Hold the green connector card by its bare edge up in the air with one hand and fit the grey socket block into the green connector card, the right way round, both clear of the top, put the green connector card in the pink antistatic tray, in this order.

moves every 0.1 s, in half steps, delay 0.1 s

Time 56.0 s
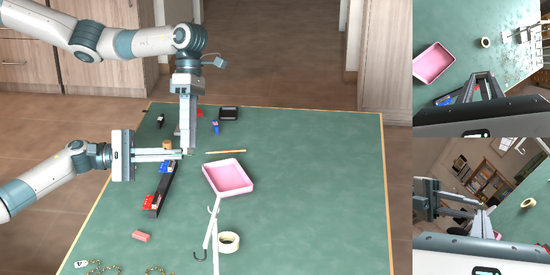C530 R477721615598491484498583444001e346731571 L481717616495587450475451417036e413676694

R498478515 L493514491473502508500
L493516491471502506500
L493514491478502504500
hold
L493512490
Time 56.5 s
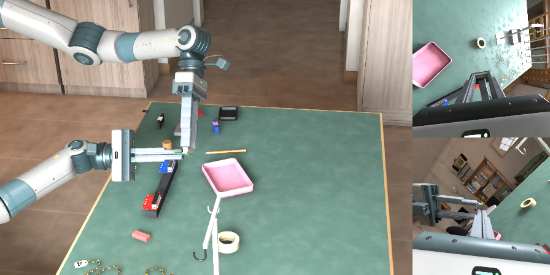C530 R478721615598492484498582442001e346731571 L481717616492579439476439424036e412679697

R497482511503498495500 L494506493504500499500
R496486509504500501500 L495500497512498499500
R496488507505502503500 L494494502514498498500
R495492504505502503500 L495490505510500497500
R496494501502502501500 L495488505
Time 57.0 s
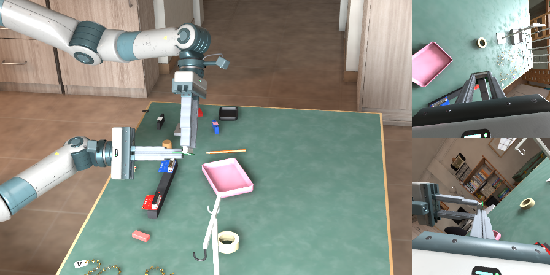C530 R477721616598494483495582443001e346731573 L481717617493581442476443422036e413678697

L497490505502500499528
hold
L498496501
hold
hold
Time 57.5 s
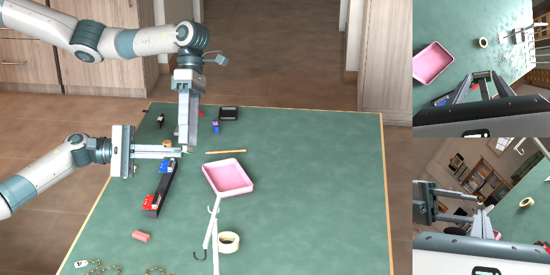C530 R477720616598495482494583444000e346732574 L481716617493583444476444420064e413677697

hold
R498498501502506508500 L498500499497494490500
R496496501507512517500 L499504496495488481500
R495494504509518524500 L501506496492482473500
R493492506510520528500e523492560 L501504496490480472500
R493492506508520529500 L501502496489480470500
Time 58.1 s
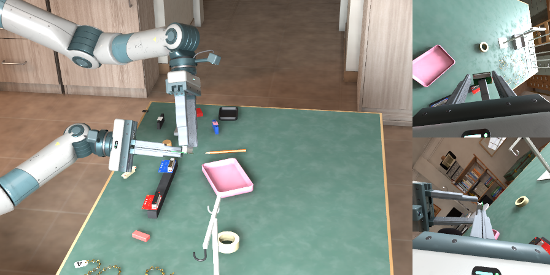C530 R477720616597505475482583448000e346732578 L481716617506581442476445420064e410683701

R495494504508520529500 L501502496490482472500
R495496504 L499500496492486479500
R497496503503508512500
hold
L497498497499500498460
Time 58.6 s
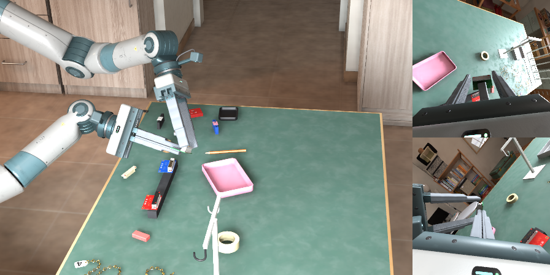C530 R476719617592520466465581454000e350730589 L482717616524576439476444421064e403694707

L497498497500500500460
L498498499500500500460
L498498499500500500490
L498496499500500500490
L498494501500500500490
L500492500
L501492502
L501492502
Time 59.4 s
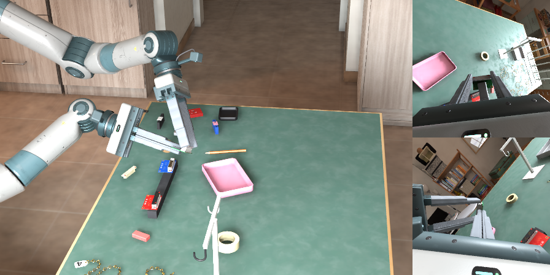C530 R476719617592521466464581454000e351730589 L482717616524576440476444421054e403694708

L498496501
L496500499
L495502497
hold
hold
L498498499
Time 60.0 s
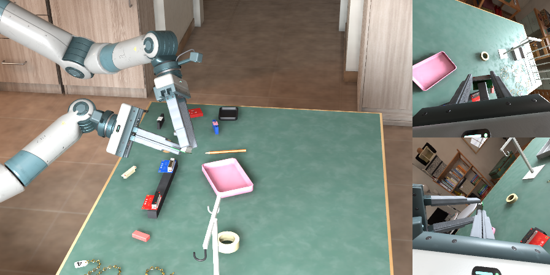C530 R476719617592521466464581454000e351730589 L482717616524576439476444421054e403694708

hold
hold
R498498501500500500513
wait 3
R492496500
R484494502
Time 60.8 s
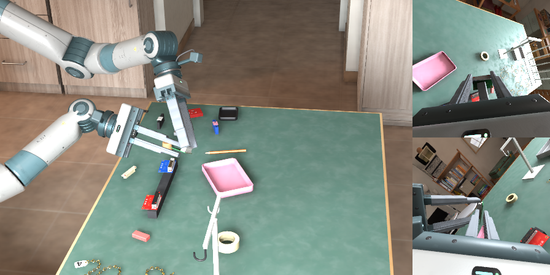C530 R476719617592521466464581454013e351730589 L482717616524576439476444421054e403694708

R465490510
R447486517
R427482527 L501500502501502498500
R413478531 L507504509505502495500
R416480532500500500537 L518512520511506488500
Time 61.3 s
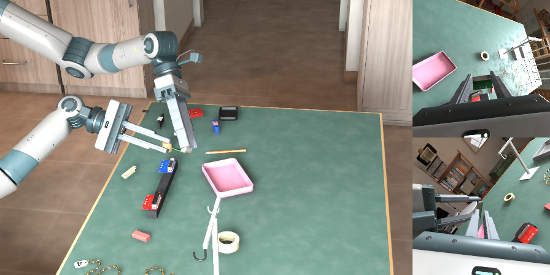C530 R467717620592521466464581454013e346731591 L482717616524576440475445421054e403694708

R429482526 L532524532518508482500
R451488518 L546532545523512477500
L555540553528514473500
L559540556529514471500
R496498499 L559542556531514468500e506490507
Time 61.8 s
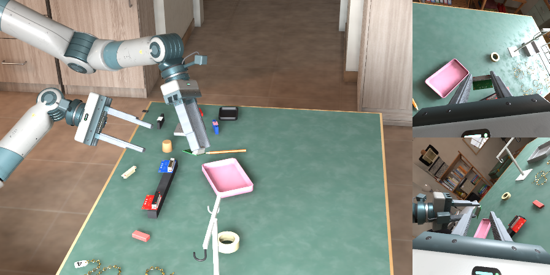C530 R456715624592521466464581454050e337734594 L490723624531580448462461416054e405691710

L559540556531514468500
L560540558531514468500
L557540555529514471500
L552548550526514474500
L538556537521510479500
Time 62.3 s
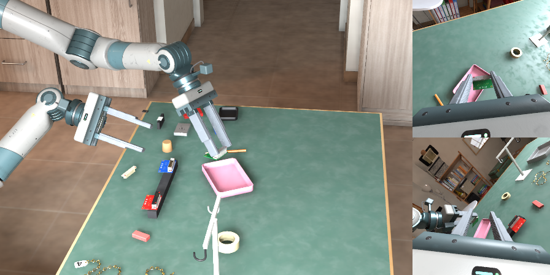C530 R456714624592521466464581454050e337734594 L503732636543582462448488416054e406689712

L524566525513506486500
L510564512
L503550503503502495500
L500532500
hold
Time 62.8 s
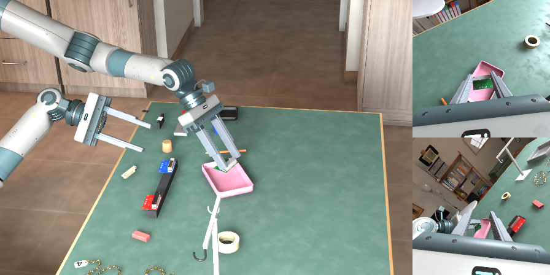C530 R456715624592521466464581454050e337734594 L507745640549581466444499417054e405691711

hold
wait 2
L496508499
L496518499500498500500
L496532499
L496536499
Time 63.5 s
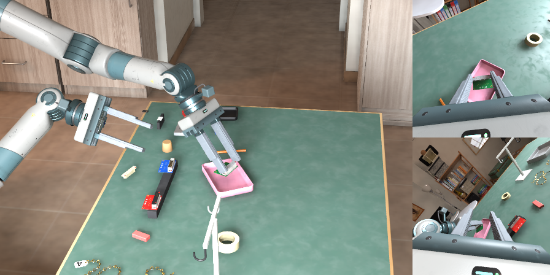C530 R456715624592521466464581454050e337734594 L507748640549581466444500417054e404692711

L498534499
L498526499
L498516499
L498508499
hold
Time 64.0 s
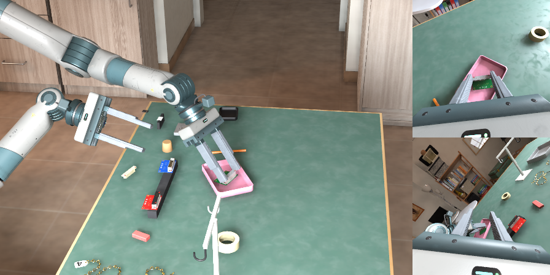C530 R456715624592521466464581454050e337734594 L507755640549581467444500417054e403694709

L498500501
hold
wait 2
L496500501500500500510
hold
hold
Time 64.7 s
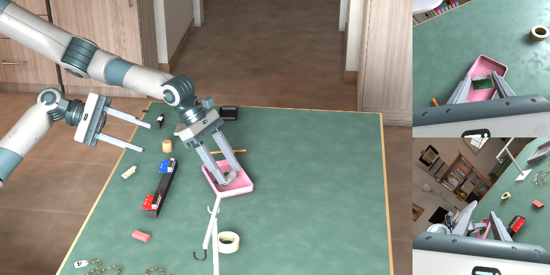C530 R456715624592521466464581454050e337734594 L507755640549581467444500417064e403694709

hold
L498494499
L498488499
L498478499
L496458501
L492436502500500500505
